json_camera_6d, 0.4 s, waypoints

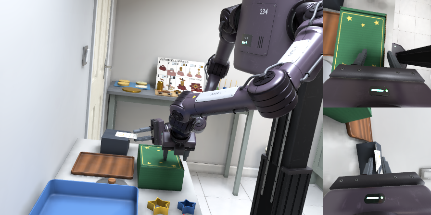R -107 119 1453, -94 13 -31, -6 -97 -23, 24. L 48 177 1220, -9 65 75, 100 3 9, 60. Base. Camera 547, 12 -96 -23
{"right": {"position": [-0.107, 0.119, 1.453], "rotation": [0.332, 0.199, -0.922, -0.058, -0.971, -0.231], "gripper": 0.024}, "left": {"position": [0.048, 0.177, 1.220], "rotation": [-0.034, -0.757, 0.653, 0.995, 0.034, 0.092], "gripper": 0.060}, "base": [0.000, 0.000, 0.000]}

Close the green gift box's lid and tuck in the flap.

{"right": {"position": [-0.107, 0.120, 1.453], "rotation": [0.332, 0.200, -0.922, -0.058, -0.971, -0.231], "gripper": 0.024}, "left": {"position": [0.050, 0.165, 1.218], "rotation": [-0.026, -0.754, 0.657, 0.994, 0.049, 0.095], "gripper": 0.060}, "base": [0.000, 0.000, 0.000]}
